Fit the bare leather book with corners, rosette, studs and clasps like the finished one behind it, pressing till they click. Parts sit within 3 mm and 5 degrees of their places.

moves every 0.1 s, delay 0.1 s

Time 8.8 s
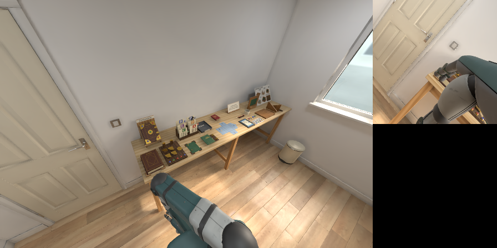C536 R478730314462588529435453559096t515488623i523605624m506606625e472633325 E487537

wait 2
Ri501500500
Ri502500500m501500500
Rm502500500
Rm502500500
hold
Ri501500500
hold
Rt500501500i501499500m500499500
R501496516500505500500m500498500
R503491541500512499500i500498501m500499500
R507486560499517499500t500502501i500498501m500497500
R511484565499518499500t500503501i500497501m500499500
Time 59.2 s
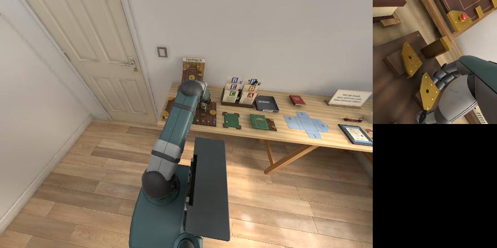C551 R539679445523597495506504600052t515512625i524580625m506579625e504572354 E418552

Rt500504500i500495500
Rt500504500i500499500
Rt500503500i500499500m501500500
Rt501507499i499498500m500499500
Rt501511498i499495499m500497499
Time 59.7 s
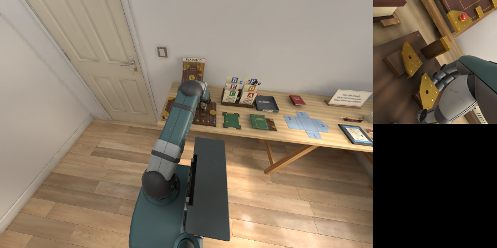C551 R539679445523597495506504600048t515514625i524578625m506577625e504572354 E418552

R500495500t501510499m500496499
R500489499t501510499i500493499m500494499
R500481498
R498475497
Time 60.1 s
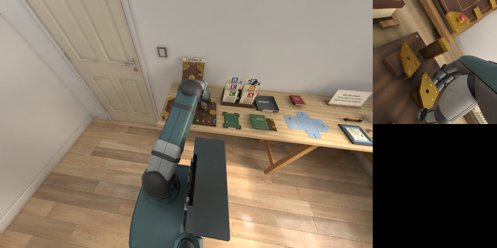C551 R539678445523597495506504600047t515515624i524578625m506577625e504571353 E418552

R487470498500498500500t500511499
R474470500500496500500
R462478506500493500500
R455489511499492500500
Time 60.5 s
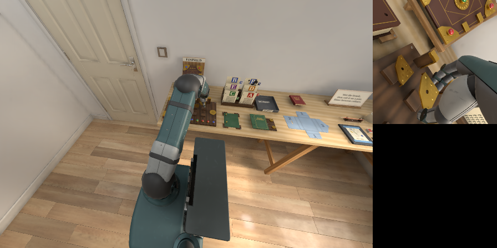C551 R533666444523597496503504600046t515515624i524577625m506576625e500563349 E418552

R450495515499491500500
R452496514500492500500
R468497508500495500500
hold
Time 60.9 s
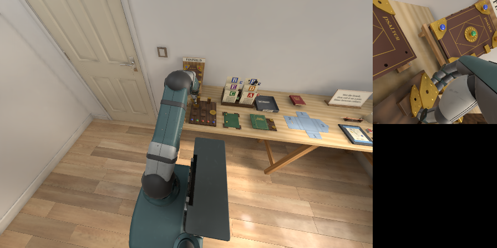C551 R517663448524597497492505600046t515515624i524577625m506576625e492561350 E418552

R498500501
hold
B501500499
B509500490
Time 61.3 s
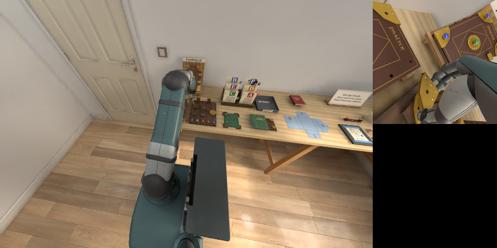C551 R512663450524597498489505599046t515515624i524577625m506576625e491561351 E418552

B524499473
R499500500 B540498455
R498500500t502511499 B552498445
B555497442
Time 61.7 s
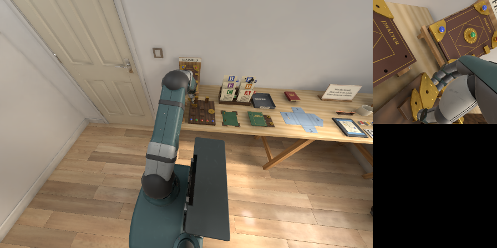C551 R511663450523597498489505599046t515515624i524577625m506576625e490561351 E418552

B551498444
R502499500 B541498454
R501499500 B526499473
hold
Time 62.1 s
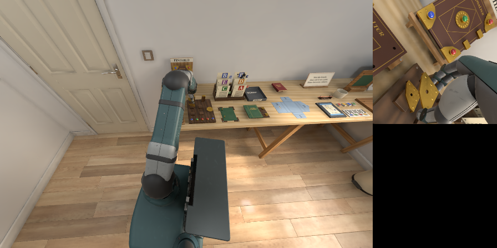C551 R512663450524597498489505599046t516515625i524577625m506576625e492561351 E418552

R500500500
hold
hold
hold
